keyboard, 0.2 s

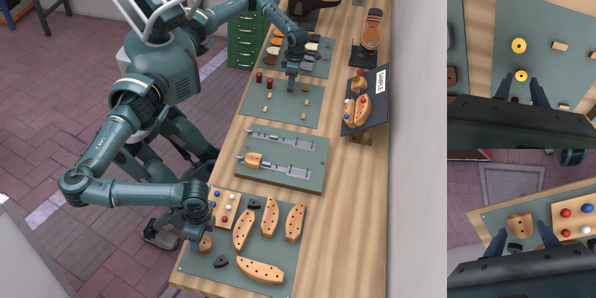R -73 1012 575, 0 100 1, 30 -1 95, 63. L 269 1016 1281, 0 100 0, -28 0 -96, 37. Base. Camera 1058, 0 74 67, 100 1 0

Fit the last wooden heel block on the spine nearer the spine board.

R> d1 f10
